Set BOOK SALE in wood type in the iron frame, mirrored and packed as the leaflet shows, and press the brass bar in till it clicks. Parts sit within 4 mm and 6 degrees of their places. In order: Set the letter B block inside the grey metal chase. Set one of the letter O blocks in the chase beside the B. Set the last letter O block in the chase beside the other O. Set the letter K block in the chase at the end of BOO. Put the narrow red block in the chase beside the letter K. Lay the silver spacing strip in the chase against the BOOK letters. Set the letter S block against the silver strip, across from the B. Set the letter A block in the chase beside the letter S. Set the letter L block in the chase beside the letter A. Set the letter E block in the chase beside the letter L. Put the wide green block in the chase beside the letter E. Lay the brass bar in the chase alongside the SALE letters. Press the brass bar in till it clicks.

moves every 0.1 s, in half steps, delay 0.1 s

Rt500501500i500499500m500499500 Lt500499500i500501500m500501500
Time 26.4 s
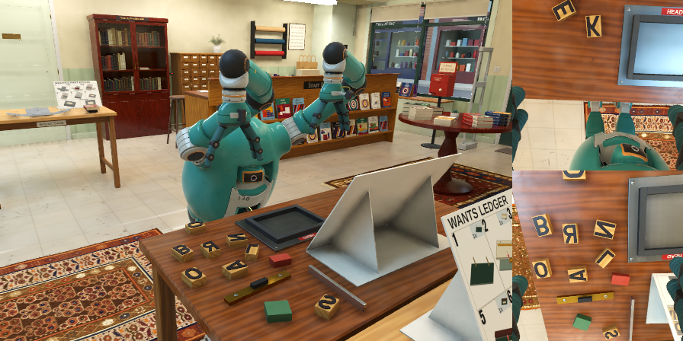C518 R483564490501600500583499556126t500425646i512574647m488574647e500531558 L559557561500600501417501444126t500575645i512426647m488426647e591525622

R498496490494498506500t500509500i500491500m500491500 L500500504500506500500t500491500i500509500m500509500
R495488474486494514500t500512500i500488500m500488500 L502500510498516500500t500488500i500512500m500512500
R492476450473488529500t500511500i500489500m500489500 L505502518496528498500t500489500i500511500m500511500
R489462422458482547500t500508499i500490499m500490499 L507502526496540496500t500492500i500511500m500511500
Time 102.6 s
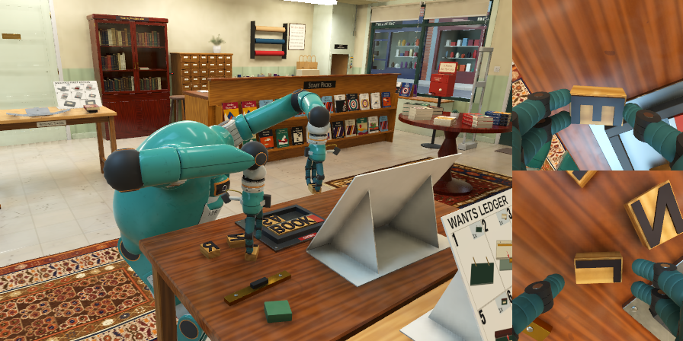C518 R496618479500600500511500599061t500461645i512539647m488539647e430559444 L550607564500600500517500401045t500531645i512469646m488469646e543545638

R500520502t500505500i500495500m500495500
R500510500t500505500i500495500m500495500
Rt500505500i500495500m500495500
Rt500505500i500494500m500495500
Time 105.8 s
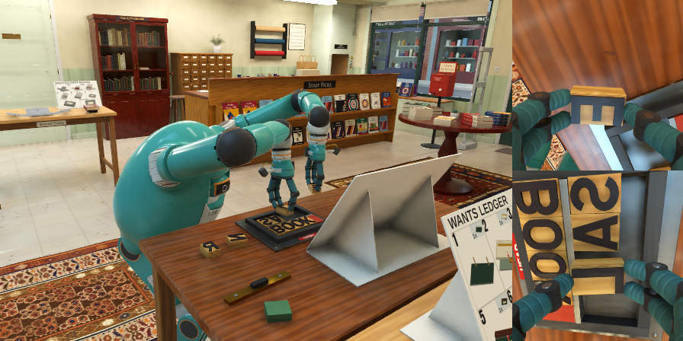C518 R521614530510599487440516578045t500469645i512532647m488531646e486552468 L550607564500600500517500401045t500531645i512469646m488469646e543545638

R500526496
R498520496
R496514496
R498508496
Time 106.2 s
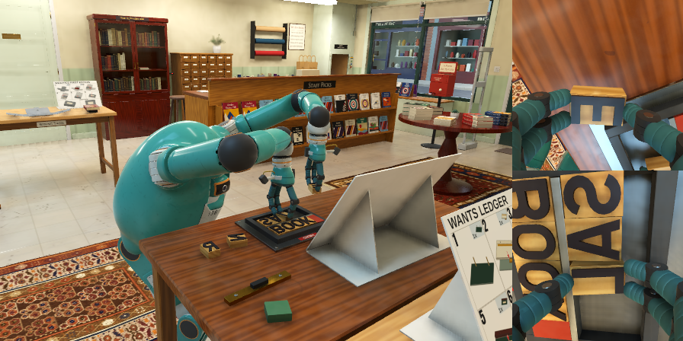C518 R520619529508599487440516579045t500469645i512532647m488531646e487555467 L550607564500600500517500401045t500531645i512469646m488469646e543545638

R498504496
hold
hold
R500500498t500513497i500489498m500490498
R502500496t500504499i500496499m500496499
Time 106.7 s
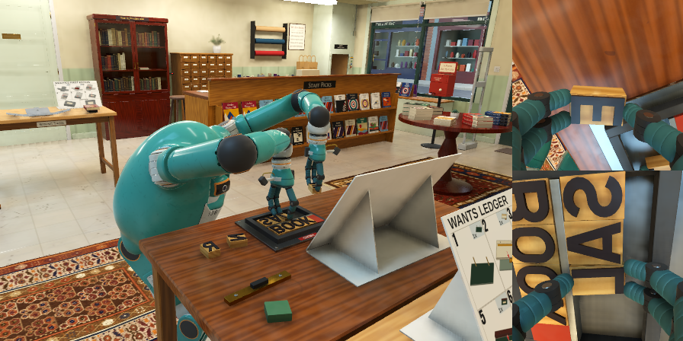C518 R520619528508599487440516578045t500469645i512532647m488531646e487555467 L550607564500600500517500401045t500531645i512469646m488469646e543545638

R502500496t500499500i500501500m500501500
R502498496t500497500i500502500m500502500
R502494494t500496500i500503500m500503500
R502490496t500494500i500503500m500503500
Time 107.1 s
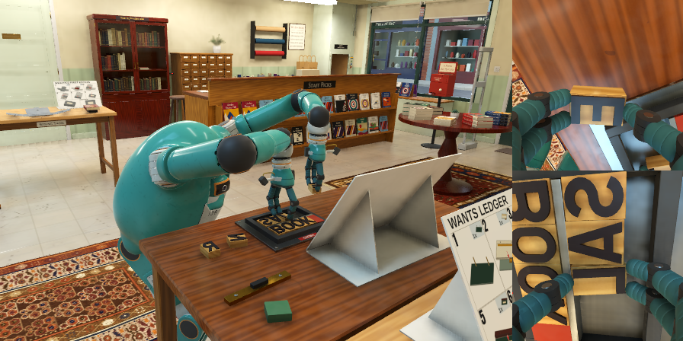C518 R520619528508599487440515579048t500469645i512534647m488534647e487555467 L550607564500600500517500401045t500531645i512469646m488469646e543545638

R502482498t500485501i500510500m500510500
R500474502t500489500i500508500m500508500
R498462498500498500500t500493500i500505500
R498454488500496500500
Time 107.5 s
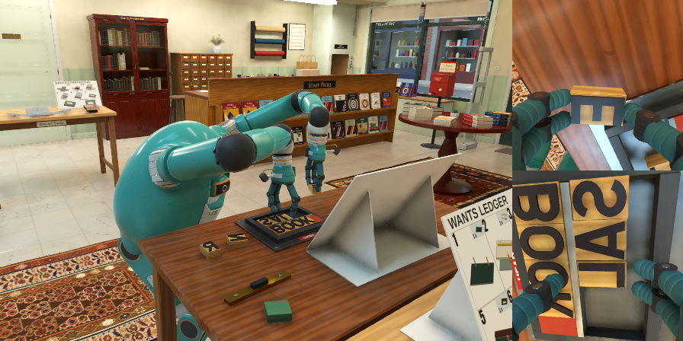C518 R521616528508599487440516579063t500460646i512540647m488540647e486554467 L550607564500600500517500401045t500531645i512469646m488469646e543545638

R496458446502484504500
R493472404502472506500e424504441
R490486380502466506500e406510435
R490496376502466506500
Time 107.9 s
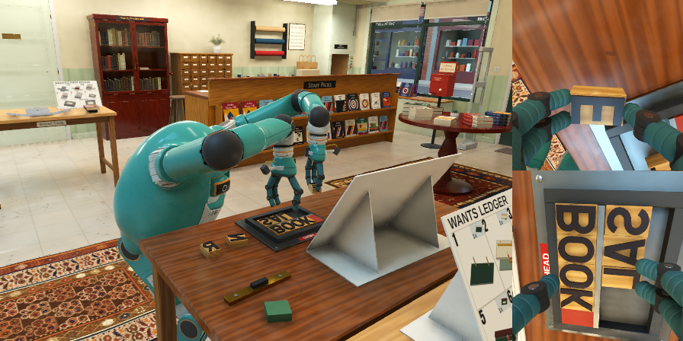C518 R520607517507599488431514571070t500456645i512543647m488543647e476552459 L550607564500600500517500401045t500531645i512469646m488469646e543545638

R490500374502466506500
R490502376502464506500
R490502376502464504500
R490500376502464504500
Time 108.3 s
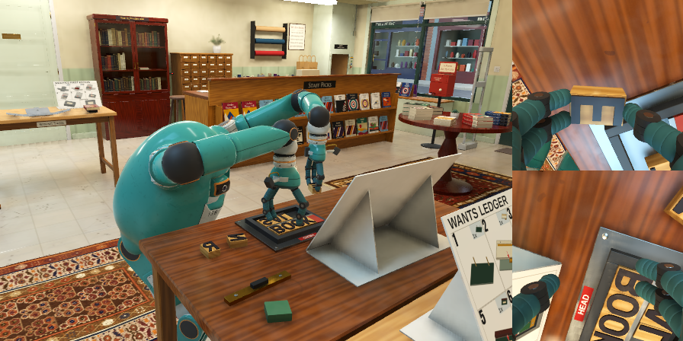C518 R518607490505600492415509551070t500456645i512543647m488543647e457557448 L550607564500600500517500401045t500531645i512469646m488469646e543545638

R490500374502464504500
R490500376502464504500e452502492
R490500378502464504500
R490500376502464502500
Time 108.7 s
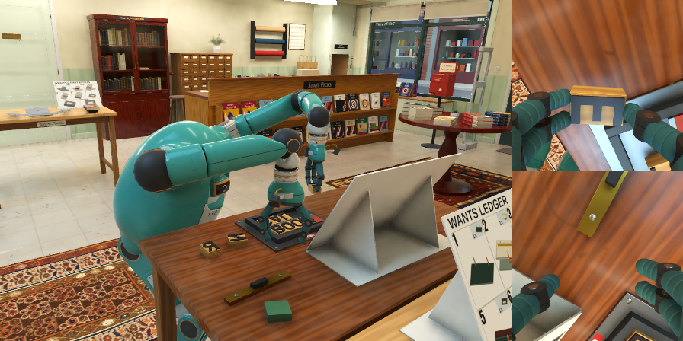C518 R517607463503600495404504528070t500456645i512543647m488543647e444559445 L550607564500600500517500401045t500531645i512469646m488469646e543545638

R488502376502466502500
R488502376500466502500
R490508380500464502500
R492518390502464502500
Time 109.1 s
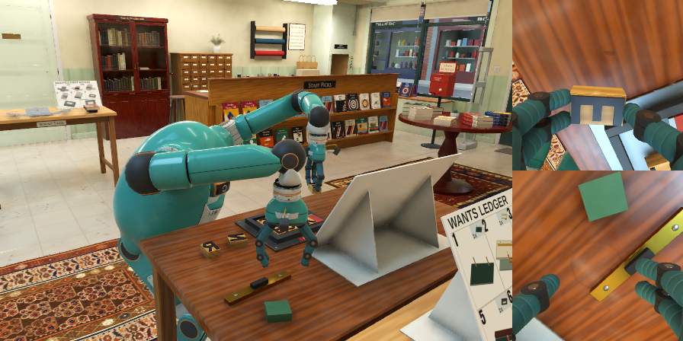C518 R516607439501600498400502506070t500456645i512543647m488543647e441561444 L550607564500600500517500401045t500531645i512469646m488469646e543545638

R494532426502472502500
R499538468500482502500
R502526494
hold
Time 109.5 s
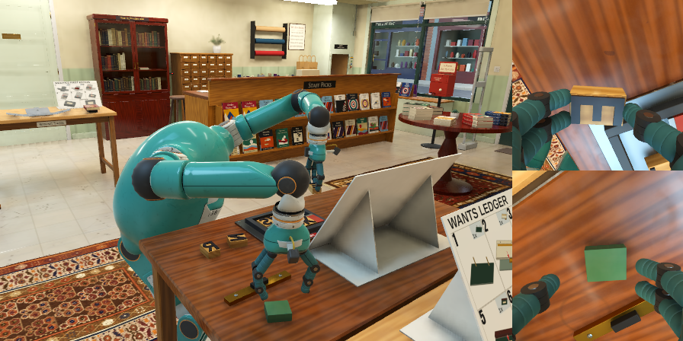C518 R514613420499600501402499482070t500456645i512543647m488543647e444563443 L550607564500600500517500401045t500531645i512469646m488469646e543545638

hold
R500500500
R498502500500498500500t500504500i500496499m500496500 L500500498500502500500
R490512504t500505500m500495500 L494498494500514500500
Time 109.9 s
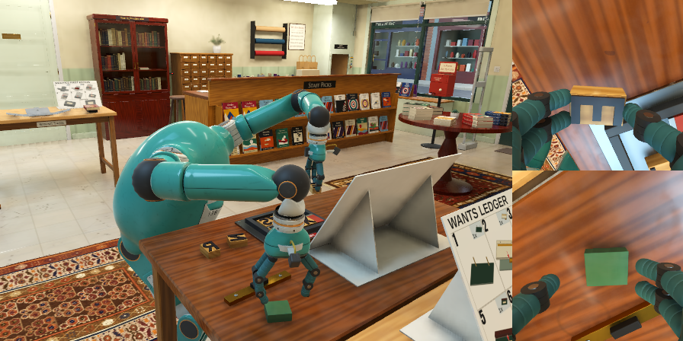C518 R515614420499600500402499481070t500456645i512543647m488543647e444564443 L550607564500600500517500401045t500531645i512469646m488469646e543545638

R484524505t500505500i500495500m500495500 L488498488498532498500
R486534504498500498500t500505500i500495500m500495500 L481496477498554496500
R492536502t500505500i500495500m500495500 L475496471498572496500
R498530500500500500500t500505500i500495500m500495500 L473498467498578496500e503506476
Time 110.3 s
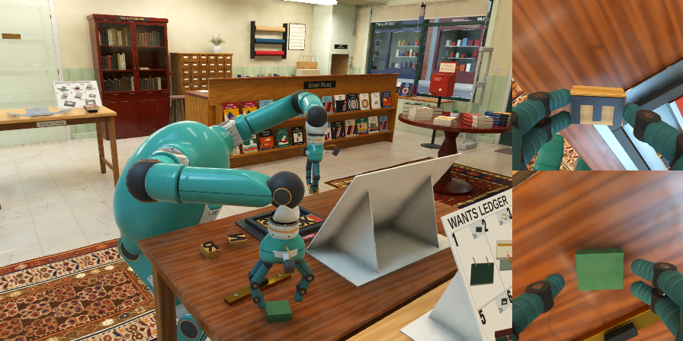C518 R512618420500600500402500480060t500461645i512538646m488538647e441564443 L548607561501600499494499400045t500531645i512469646m488469646e544546636

R500518500t500505500i500495500m500495500 L473500467496578494500e503506478
R500508500t500505500i500495500m500495500 L473500467496580494500e503508472
R500502500t500505500i500495500m500495500 L471500467498580494500e503508472
Rt500499500i500500501m500495500 L471500467498580492500e501508470
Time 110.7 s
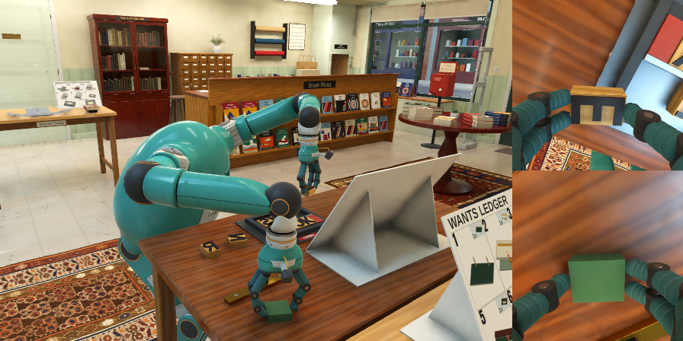C518 R512623420500600500402500480049t500466645i512533646m488533647e440565443 L542606554503600496439499421045t500531645i512469646m488469646e544547630

Rt500504499i500497499m500497499 L473500467498580492500e501508472
Rt500510498i500492499m500493499 L473500467500580492500
Rt500518495i500488497m500489497 L473498467500578490500
Ri500488497m500488497 L471502467500580490500
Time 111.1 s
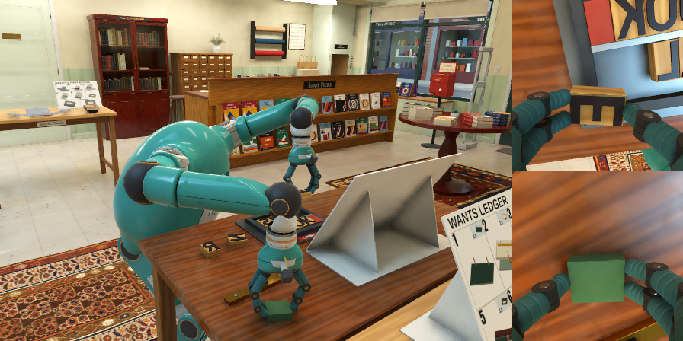C518 R512623420500600500402500480047t500467645i512531647m488531647e440565443 L536606546505600493405503469045t500531645i512469646m488469646e545549624

Rt500518495i500487497m500487497 L473502467500580488500
Rt500517496 L473504467500580488500e497508470
L473508469500578488500e495506470
L477518473502578488500e499512476
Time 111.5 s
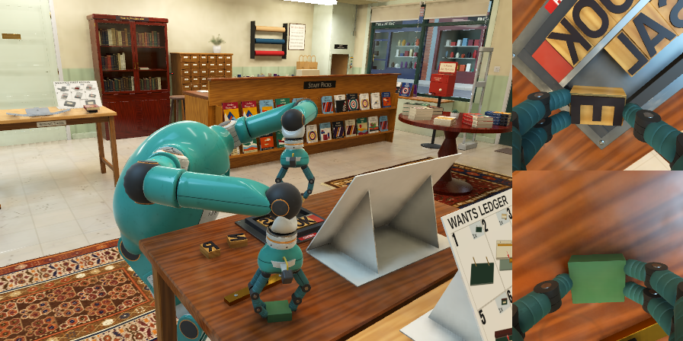C518 R512623420500600500402500480045t500469645i512531646m488531646e440565443 L531607540508599490403510521045t500531645i512469646m488469646e545552617

L485526481502576488500
L490526490502560490500
L496520496500538492500
L500510498500520496500
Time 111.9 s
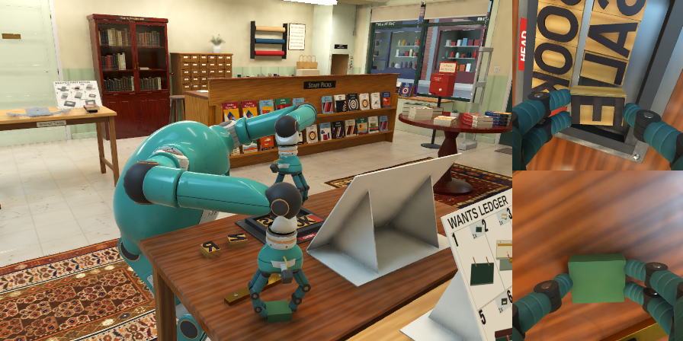C518 R512623420500600500402500480045t500469645i512531646m488531646e440565443 L527611535509599487430516570045t500531645i512469646m488469646e545555613

L500502500
hold
hold
R500474500 L504502502502502500500
